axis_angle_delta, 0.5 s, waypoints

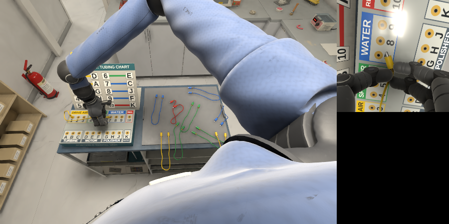R 673 110 104, 0 0 -100, -95 32 0, 0, tips 0 -12 158, 15 10 160, -15 5 160. Base. Head -25 58. Camera 120 -32 898, 47 -22 -85, -43 -90 0

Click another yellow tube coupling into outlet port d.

position: 3.3 8.8 17.3; rotation: 0.72 -0.38 -0.59 15.8; thumb: 0.0 0.3 -0.2; index: 0.0 -0.4 -0.2; middle: 0.0 -0.2 -0.1
head: 0.1 0.0
